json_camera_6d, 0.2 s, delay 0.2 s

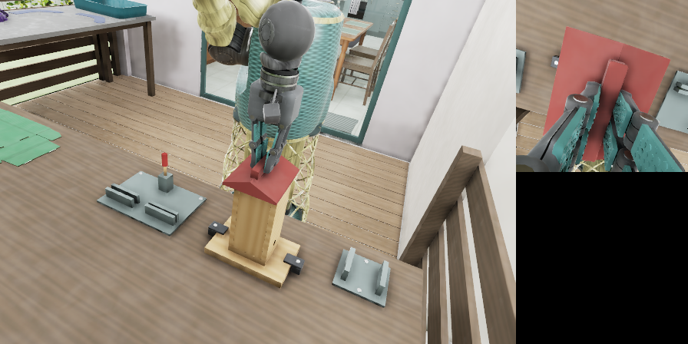R 15 -28 630, -13 81 57, -90 -33 28, 16. Camera 1413, 12 -82 -56
{"arm": {"position": [0.015, -0.028, 0.630], "rotation": [-0.416, 0.476, -0.775, -0.901, -0.333, 0.279], "gripper": 0.016}}

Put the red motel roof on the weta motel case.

{"arm": {"position": [0.013, -0.009, 0.643], "rotation": [-0.416, 0.475, -0.775, -0.901, -0.332, 0.280], "gripper": 0.000}}
